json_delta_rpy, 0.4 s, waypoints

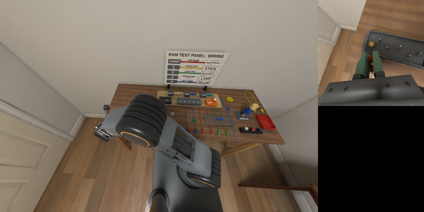R 323 468 121, 68 26 -69, 35 -94 -1, 13. Base. Camera 12 167 724, 58 0 -82, 1 -100 0

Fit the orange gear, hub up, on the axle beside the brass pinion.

{"arm": {"position": {"x": 28.6, "y": -2.7, "z": -16.8}, "rotation": {"roll": 0.0, "pitch": -0.4, "yaw": -2.0}, "grip": 0.00}, "base": {"forward": -0.1, "left": 0.0, "turn_left": 0.0}}
